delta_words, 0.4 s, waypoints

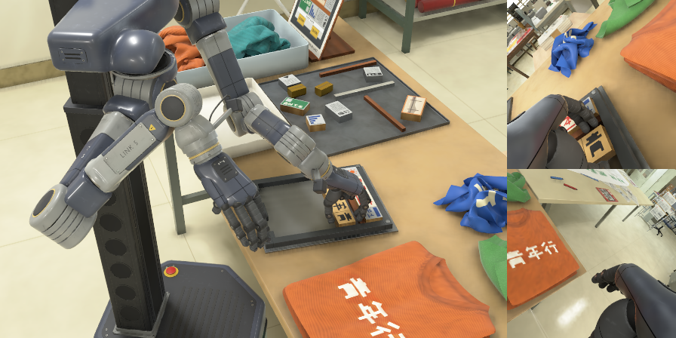R -55 797 910, 0 100 0, 72 0 -69, 96, tips 15 -12 123, 21 106 124, 4 106 125, -13 107 122, -28 104 102. L 172 1029 1189, 1 100 0, -98 1 -19, 48, tips 15 -15 125, 24 -78 126, 6 -77 125, -10 -40 63, -21 -39 57. Base. Camera 1063, -2 60 80, 100 4 0

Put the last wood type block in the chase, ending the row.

R right 1r500500500 L right 2 up 22 away 1 tipaway 0 open 3t500500500i500500500m500493501r500500503l500500502 B500500500
